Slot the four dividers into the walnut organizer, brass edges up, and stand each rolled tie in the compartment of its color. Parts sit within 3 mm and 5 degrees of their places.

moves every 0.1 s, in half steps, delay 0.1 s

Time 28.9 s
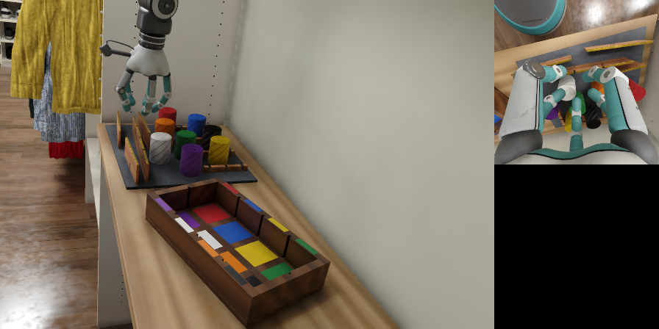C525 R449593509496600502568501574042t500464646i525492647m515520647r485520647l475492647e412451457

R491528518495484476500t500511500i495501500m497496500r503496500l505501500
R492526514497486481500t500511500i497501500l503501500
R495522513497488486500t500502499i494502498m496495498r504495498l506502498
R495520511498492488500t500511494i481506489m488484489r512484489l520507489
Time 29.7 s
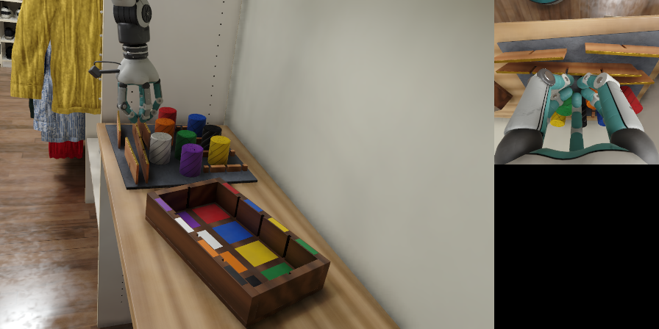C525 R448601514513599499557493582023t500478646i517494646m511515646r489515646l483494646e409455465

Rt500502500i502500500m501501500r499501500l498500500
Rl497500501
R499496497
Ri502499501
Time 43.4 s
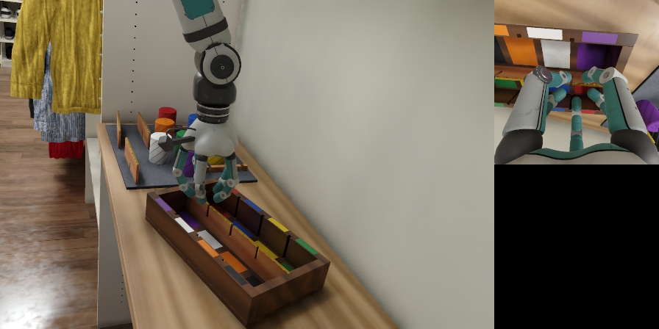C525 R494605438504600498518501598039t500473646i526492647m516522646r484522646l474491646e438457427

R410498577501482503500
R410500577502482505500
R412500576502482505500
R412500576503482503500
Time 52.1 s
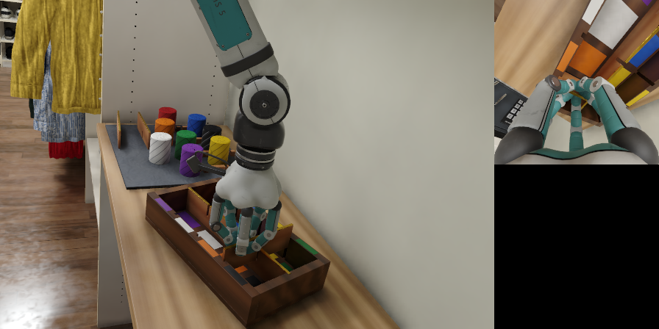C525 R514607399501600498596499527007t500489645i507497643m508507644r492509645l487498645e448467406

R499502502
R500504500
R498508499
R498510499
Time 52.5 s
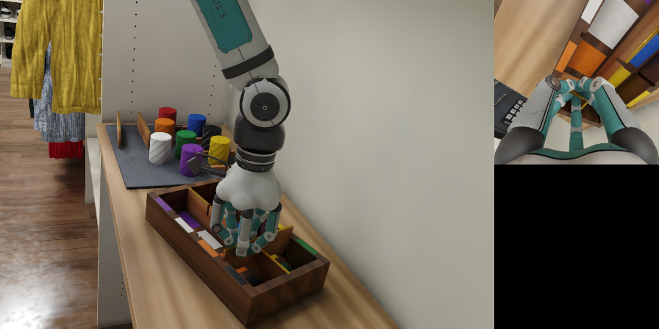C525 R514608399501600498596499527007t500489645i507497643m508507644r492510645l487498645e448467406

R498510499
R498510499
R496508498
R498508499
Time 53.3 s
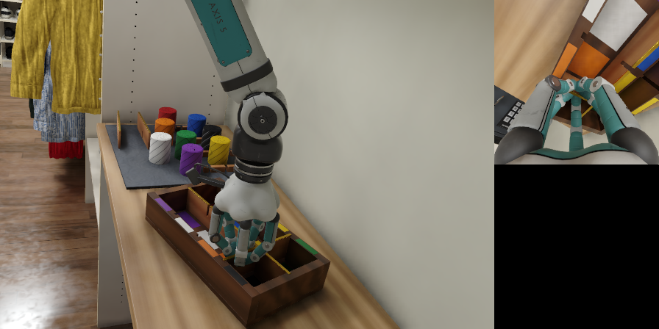C525 R514613399501600498596499527007t500489645i507497643m508507644r492510645l487498645e450471405

hold
Rm488488489r511486488
Rt500508495i491504494m491492493r509490492l513501492
Rt500500499i501501500m497500499r503498498l504499498
R498500499500498500500t500495501i508499503m501506502r499503501l498497501
Rt500495502i508499503m502506502r499504502l498496502
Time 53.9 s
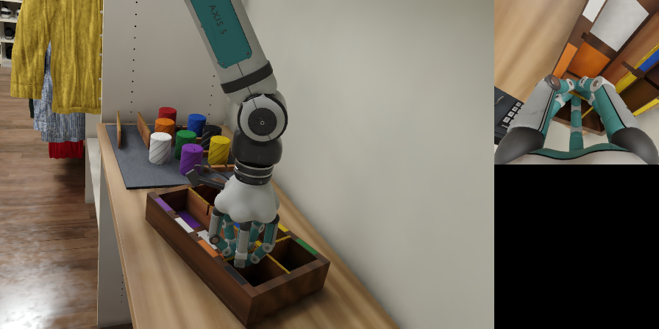C525 R514613399501600498596499528011t500486645i510496644m509508645r491511646l486498645e450471405

R498500499500496500500m501506502l498496502
R498498499500494500500t500496501i505499501m501506501r499504501l497496501
R498498499500492500500t500495500m501507501r498503500l497496500
R498498499500492500500t500497500m500505501r499501500l498498500
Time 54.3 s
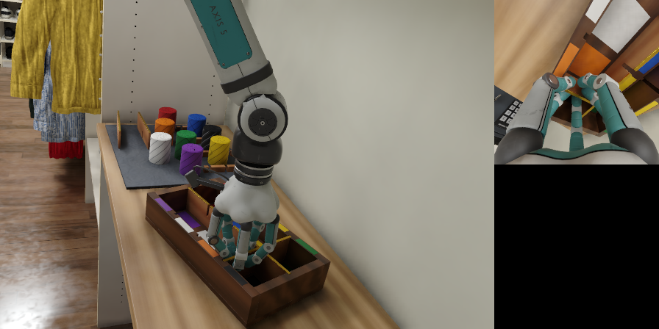C525 R514613399501600498595500532018t500483646i517495646m510513646r490515647l482494647e450471405

R498494499500494500500t500493501i504499500m503508501r498502500l497499500
R497492501500496500500t500489501i506498500m505511501r497504500l495500500
R496490500500496500500t500489501m506512501
R496490500t500490502m506511502l497500500
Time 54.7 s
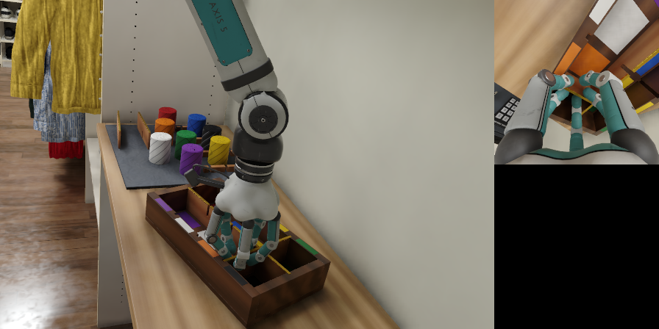C525 R514612399501600498594500535029t500478645i521493646m513519645r487518647l478493647e450470406

hold
hold
hold
Rt500494503m503504502
R498492499
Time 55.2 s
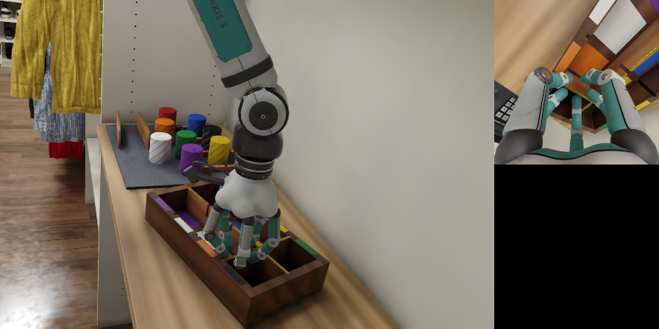C525 R514611399501600498593500536034t500475646i523493646m514522646r486519647l477493647e449469406

R498480499m503503503
R492470508t500492502i504499500m505506502r497503500l496499500
R482462523500498500500t500495500m501500500
R468462547500496500500t500501499i503499500m499498499r498503500l497499500
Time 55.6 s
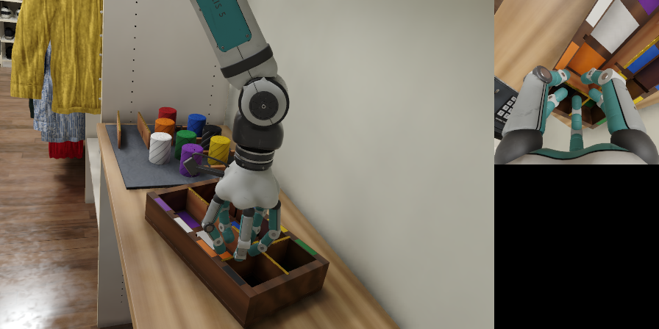C525 R513605401501600498593500536045t500467648i525492646m519526648r484521647l475492647e446465407

R451470573500492500500t500504498
R440480592500490500500t500504499m499497499
R435488601500490500500m499498499
R432492602502488501500
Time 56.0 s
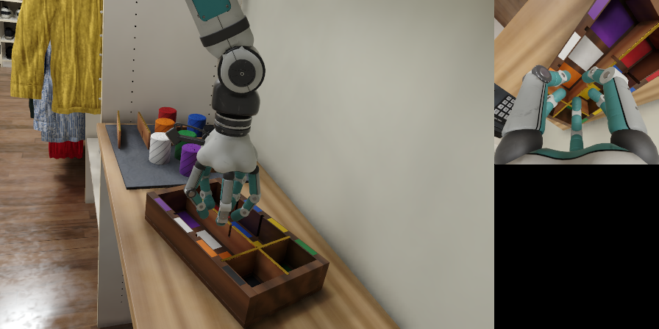C525 R501601420501600498591500542041t500471647i526492646m517523647r484522647l473492647e439456417

R430494601502486501500
R432496602502486501500
R432498602501486503500
R432500602501484503500
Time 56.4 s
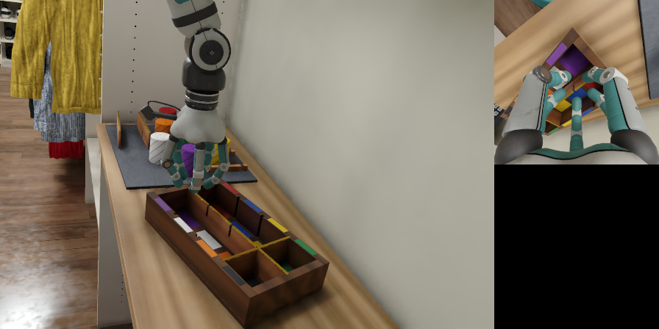C525 R488600440501600498587500550040t500472647i526492646m517523647r484523647l473492647e434453425

R432498602502484501500
R432498602502484501500
R432498602502484501500
R432498602502486501500
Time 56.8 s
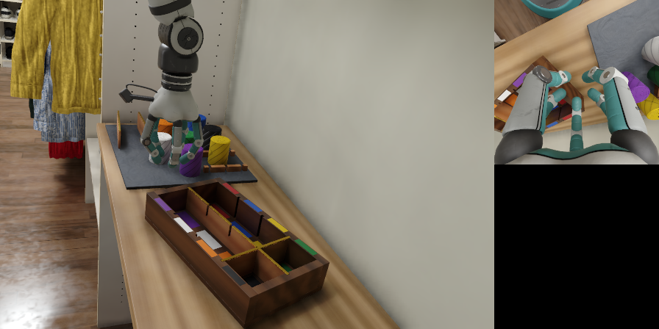C525 R471600466501600498579500561040t500472647i526492646m517523647r484523647l473492647e425450441

R432498602502486501500
R433500600504484502500
R433500600504484502500
R432500602502486501500
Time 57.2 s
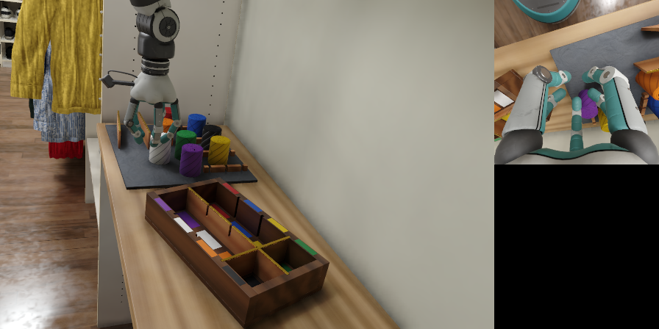C525 R457601488501600499571500570040t500472647i526492646m517523647r484523647l473492647e418451452

R432500602501488503500
R433504600501488503500
R436508599502488501500
R440512588502490501500
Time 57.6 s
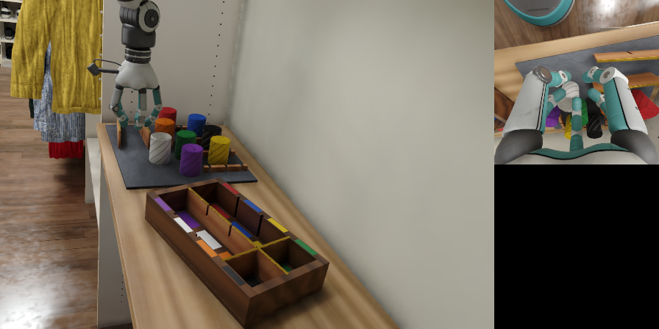C525 R442602511501600499565501576040t500472647i526492646m517523647r484523647l473492647e410455464

R451516571502494501500
R467518549502496501500
R481518525
R492512508502498501500
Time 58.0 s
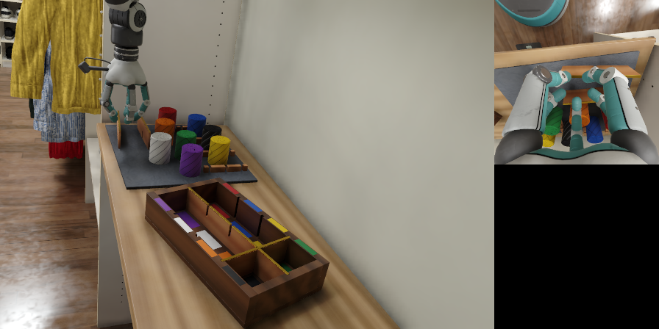C525 R435605523500600499562501579040t500472647i526492646m517523647r484523647l473492647e407459470

hold
hold
hold
R499504497
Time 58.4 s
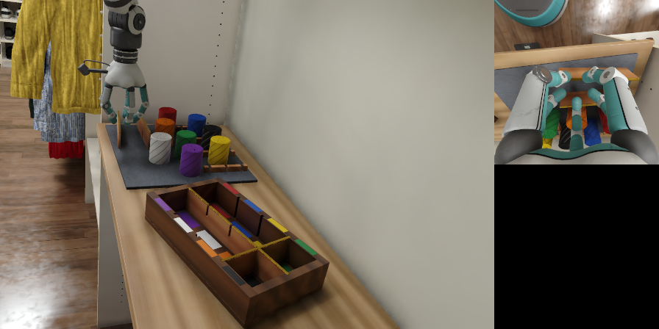C525 R434607523500600499561500579040t500472647i526492646m517523647r484523647l473492647e407460472

R499512497
R499520497
R497526497
R497524497
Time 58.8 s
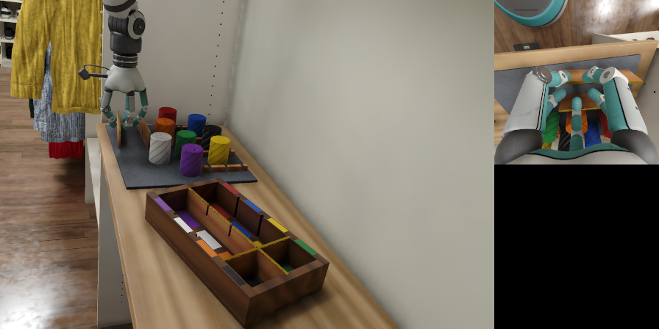C525 R434611523500600499561500579040t500472647i526492646m517523647r484523647l473492647e408463474

R499514497
R499506497
hold
hold
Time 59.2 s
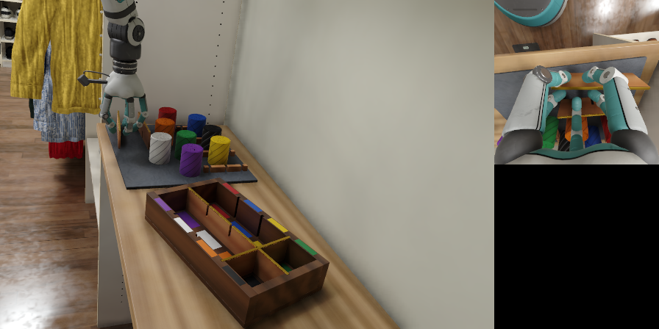C525 R434614523500600499561500579040t500472647i526492646m517523647r484523647l473492647e409465475

Rt500502500i499500500m499499500r501498500l502500500
Rt500506500i495501500m497496500r503495500l505502500
R497498497t500509500i492502500m495493500r505493500l509503500
Rt500510500i490503500m493491500r507491500l511503500
Rt500511500i489504500m493490500r507490500l512503500
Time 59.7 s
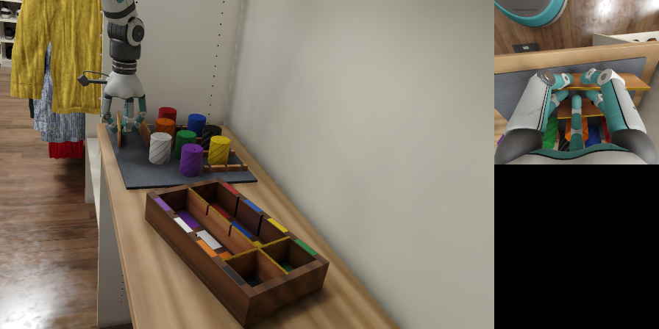C525 R434614523500600500561500579025t500480647i520493647m512517647r488516647l481494647e409465475

Rt500503499i497501499m498497499r502497498l503501498
Rt500506496i492503495m495493495r505493494l509503494
Rt500510493i486505490m492488490r509488490l515504489
Rt500514492i482506488m490485488r511486489l519504489
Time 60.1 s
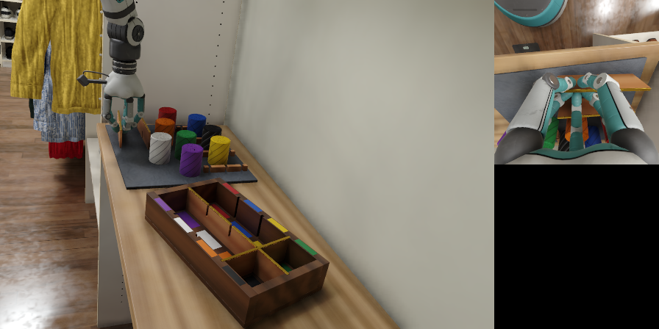C525 R434614523500600500561500579009t500486645i513495645m507511644r494509643l487498644e409465475

R497496497t500512493i485506490m493487491r508488491l516502491
R495496496i487506491r507490492
R494498498m493487491l516500491
R494498498i487507492
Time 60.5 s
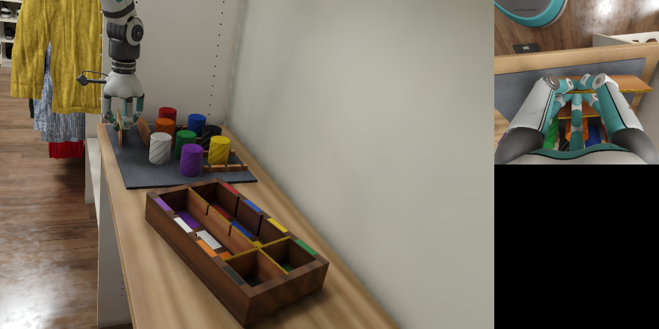C525 R433614523500600500561500579005t500487644i512495644m506511644r497505641l488498644e408464475

hold
R497498497
hold
hold
Rm494486491l516499491
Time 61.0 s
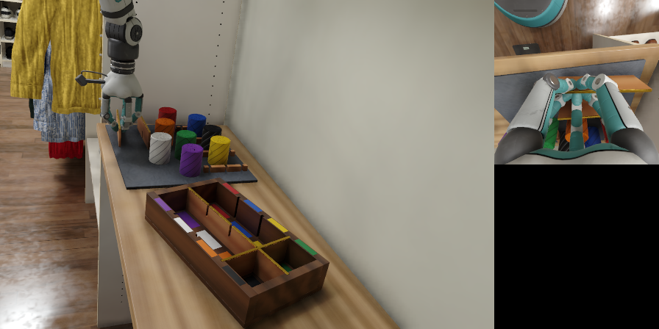C525 R433614523500600499561500579005t500487644i512495644m506511644r497505641l488498644e408464475

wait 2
R499484497i487508491l516498491
R500466496
R504444491502504501500
R510428480502510501500
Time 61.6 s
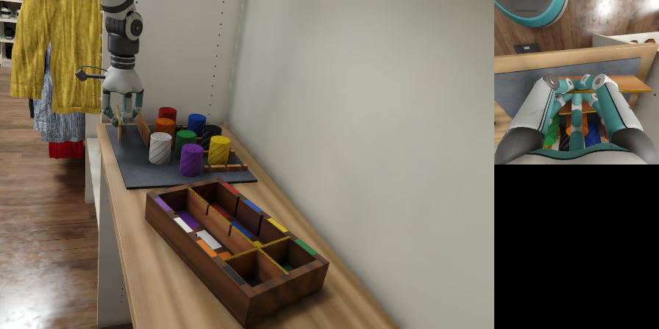C525 R433607522500600500562500578005t500487644i512495644m506511644r497505641l488498644e407460471

R529426451500516500500
R546436426500520500500
R558454405500526500500i487509491l516497492
R565468395498530499500
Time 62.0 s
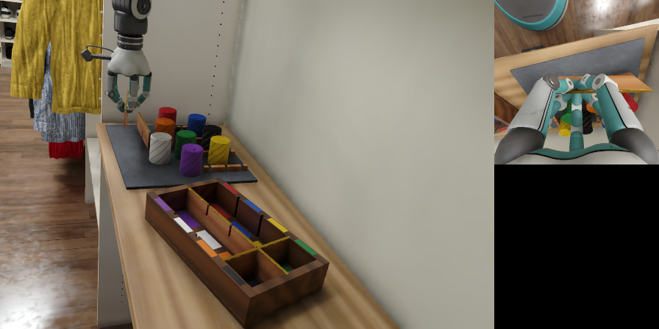C525 R441595511500600501571500570005t500487644i512495644m506511644r497505641l488498644e407451461

R568480392498532499500
R568488392500534500500
R566496391500536500500t499512493i488510491m495486492l517496491
R567498389498536499500
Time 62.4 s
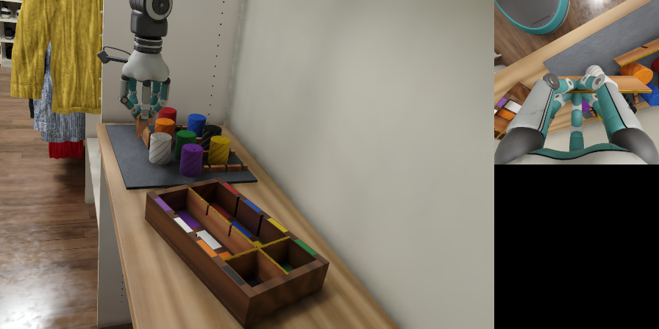C525 R457591485499600501588500547005t500487645i512495644m506511644r497505641l488498644e414445445

R569498390498538499500
R569498390498538499500
R569500390498538499500
R569500390498538499500
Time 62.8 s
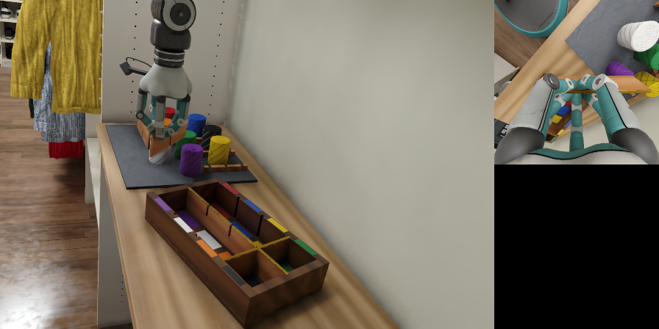C525 R473591461499600501598501520005t500487645i512495644m506511644r497505641l488498644e421445434

R569500390498536499500
R570500393498536499500
R570502393498534499500t499512493i487510490m495485491l517495491
R568504392499530497500
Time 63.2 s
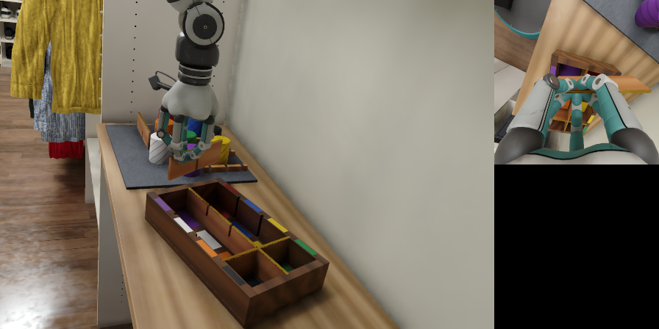C525 R486591441499600500600501496005t500487645i512495644m506511644r497505641l488498644e426447426

R564508397499526497500
R557512409498522499500
R544514429498516499500
R529514449498510499500
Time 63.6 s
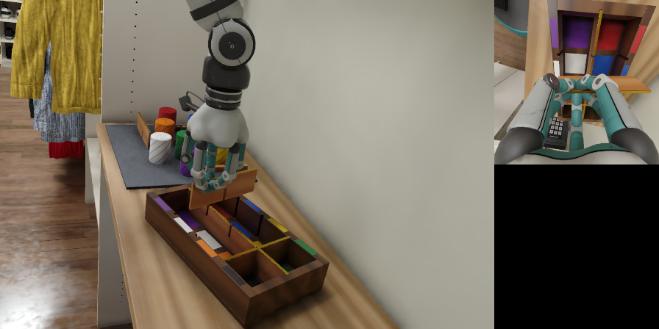C525 R500594418499600500597501477005t500487645i512495644m506511644r497505641l488497644e436453415

R517512468500506500500t499513492i488511490m496485491l517494491
R509510482500504500500
R506508492499504497500
R502508494
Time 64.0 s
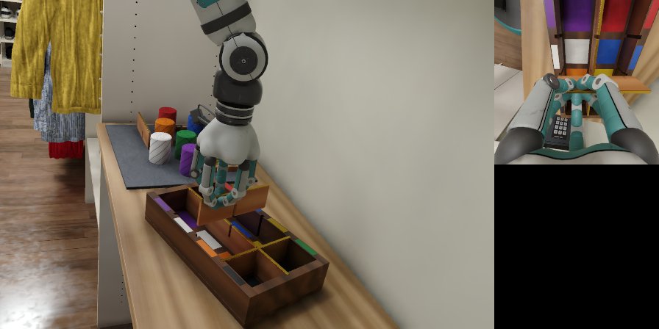C525 R504597413500600500596500473005t500487645i512495644m506511644r497505641l488497644e438456413

R499504497
hold
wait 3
Rt499513492i488512490m497485491l517493491
R497498501t499513492
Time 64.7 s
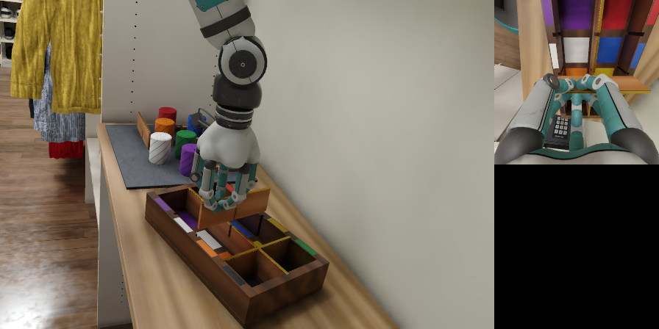C525 R504597413500600500596500473005t500487645i512496644m506511644r497505641l488497644e439456412

Rt499513492
Rt499513492
Rt499513492
R499500497t499513492
R497504497503500499500t499513492l517492492
R498506495505498498500t499513492m497485492
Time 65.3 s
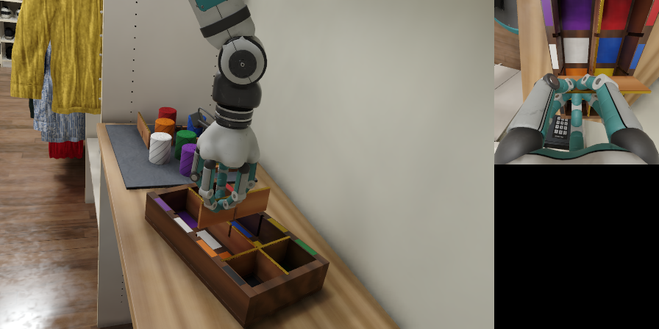C525 R504598413500600500596500473005t500487645i512496644m506511644r497505641l488497644e439456412

R496506494505498498500t498513492i488513490
R498506495t498513492l517492491
R497508497503500499500t498513492
R498506499t498513492
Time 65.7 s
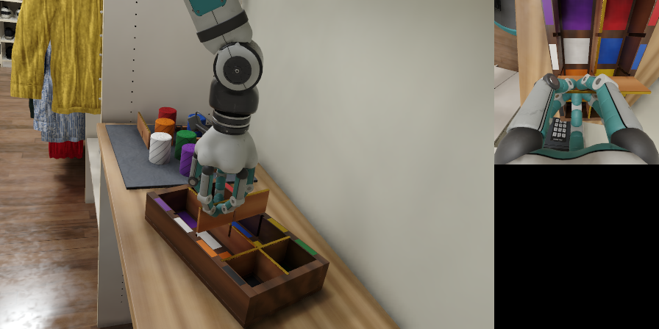C525 R503599413501600503596500474005t500487645i512496644m506511644r497505641l488497645e439457411

R496506498t498513492m498484491
R496506498t498513492
R496506498t498513492r505492494
R496506498t498513492
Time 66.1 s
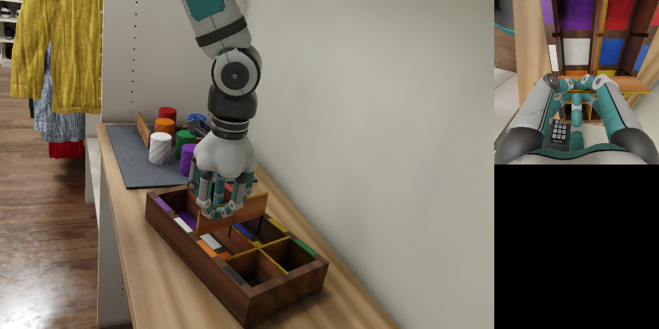C525 R503601412501600504596500473005t500487645i512496644m506511644r497505641l488497645e440458411

R498506499t498513492
R500508500499500502500t498513492
R500508500497500503500t498513492
R498508499497500503500t498513492
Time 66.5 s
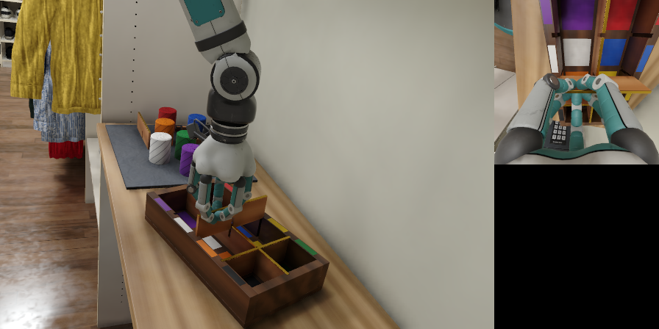C525 R503603412500600503596500474005t500487645i512496644m506511644r497505641l488497645e442459411

R498508499t498513492m498484492
R498508499t498513492
R498510499t498513492
R496510498t498513491l517491491
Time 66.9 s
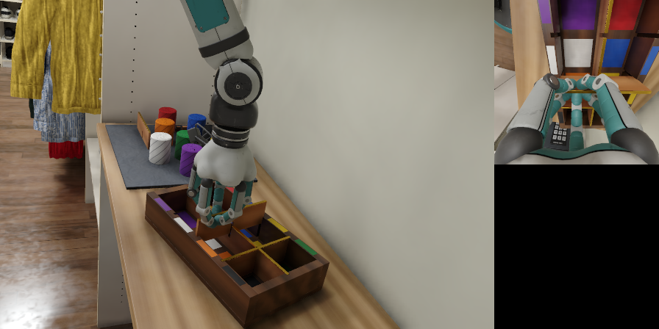C525 R503605412499600502596501474005t500487645i512496644m506511644r497505641l488497645e443461412

R498508499t498514491
R498504499t498513491m499484491
R498502499t498513491
R500502500t498513491
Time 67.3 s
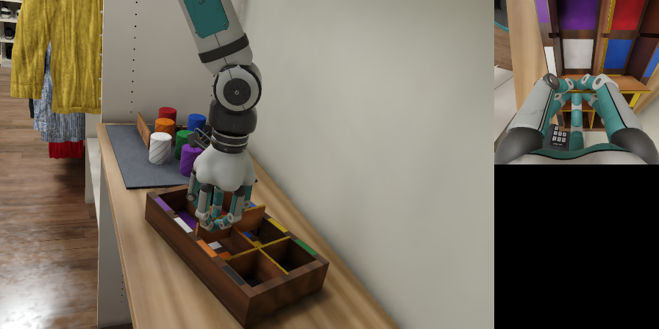C525 R503607412499600502596501474005t500487644i512496644m507511644r497504641l488497645e444462412

R499502502t498514492
R499504502t498514492m499484492
R500504500t498514492i488514490
R498506499t498514491
